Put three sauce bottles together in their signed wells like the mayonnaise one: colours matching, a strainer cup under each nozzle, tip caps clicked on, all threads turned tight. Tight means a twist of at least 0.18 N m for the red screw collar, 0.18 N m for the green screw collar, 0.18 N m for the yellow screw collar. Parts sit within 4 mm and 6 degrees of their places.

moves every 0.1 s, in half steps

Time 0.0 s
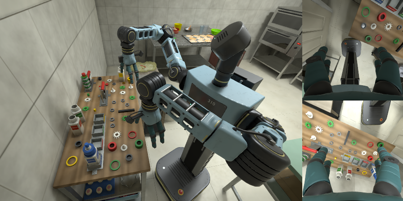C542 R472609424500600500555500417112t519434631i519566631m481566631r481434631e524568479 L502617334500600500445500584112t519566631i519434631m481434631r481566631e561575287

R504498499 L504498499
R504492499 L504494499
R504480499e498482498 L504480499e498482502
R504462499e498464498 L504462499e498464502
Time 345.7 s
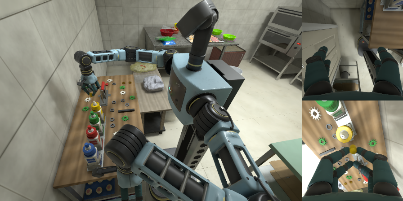C542 R414639420499600500402499522011t519487631i519515631m481508628r481494628e471598470 L489624289500600500482500598112t519566631i519434631m481434631r481566631e557588259

R536470451
R526482467
hold
R509496492
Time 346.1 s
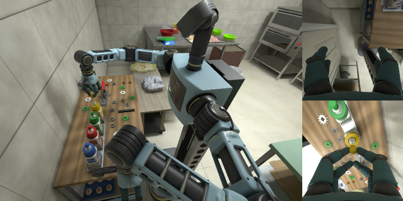C542 R419636413500600501402500522011t519487631i519515631m481508628r481494628e470596468 L489624289500600500482500598112t519566631i519434631m481434631r481566631e557588259

hold
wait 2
R504500499
R504502499500498502500
R504506499
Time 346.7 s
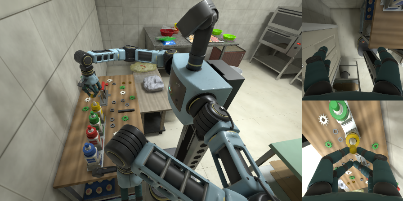C542 R419636412500600501402500522011t519487631i519515631m481508628r481494628e470596468 L489624289500600500482500598112t519566631i519434631m481434631r481566631e557588259

R504512501501500504500
R502518502
R502524502
R502528502
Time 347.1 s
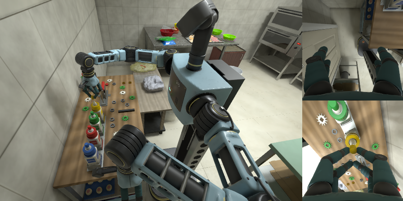C542 R419638412498600501402498522011t519487631i519515631m481508628r481494628e470597468 L489624289500600500482500598112t519566631i519434631m481434631r481566631e557588259

R502528502
R502530502
R502528502
R502524502
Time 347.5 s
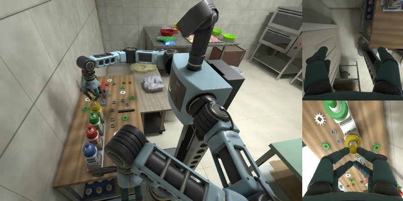C542 R419643412498600501402498522011t519487631i519515631m481508628r481494628e470599469 L489624289500600500482500598112t519566631i519434631m481434631r481566631e557588259

R502518502
R502512502
hold
hold
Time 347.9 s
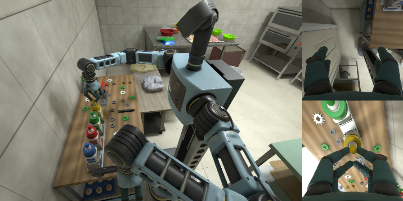C542 R419645412498600501402498522011t519487631i519515631m481508628r481494628e470600469 L489624289500600500482500598112t519566631i519434631m481434631r481566631e557588259

hold
hold
Rt500503499i500494498m500499500r500501500
R502500502500502500500t500501500i500501500m500501500r500501500
Rt500498500i500502500m500502500r500498500
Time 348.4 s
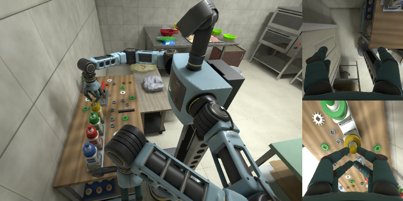C542 R419646412498600501403498522013t519487632i519517631m481509629r481494629e471600469 L489624289500600500482500598112t519566631i519434631m481434631r481566631e557588259

Rt500496500i500504500m500504500r500496500
Rt500490500i500508500m500509501r500489501
R502496502m500510502r500488502
R502486502t500495500i500502500m500509502r500489502
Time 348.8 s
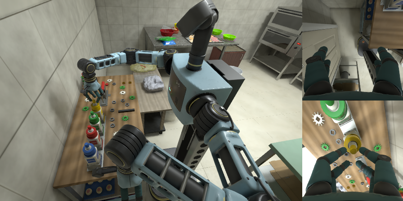C542 R419646412498600501403498523027t519479632i519523631m481515629r481486630e470600469 L489624289500600500482500598112t519566631i519434631m481434631r481566631e557588259

R502474502500498500500
R496468503m500504501r500496501
R487466504
R475476507r500498500
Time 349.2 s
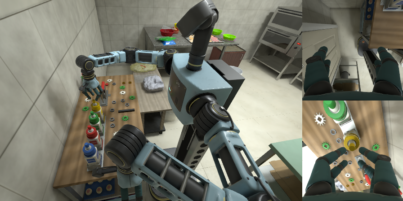C542 R418641412498600501402498522028t519478632i519522631m481521631r481479631e470599468 L489624289500600500482500598112t519566631i519434631m481434631r481566631e557588259

R467486508
R473498507
R481506506
R493512505
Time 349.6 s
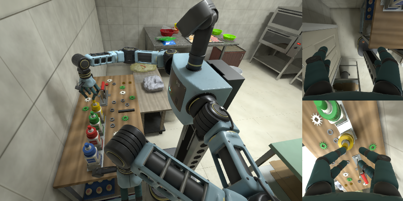C542 R414640413499600501402498522028t519478632i519522631m481521631r481478631e469598465 L489624289500600500482500598112t519566631i519434631m481434631r481566631e557588259

R498518502
R502522502
R502526502
R500530502500500500500
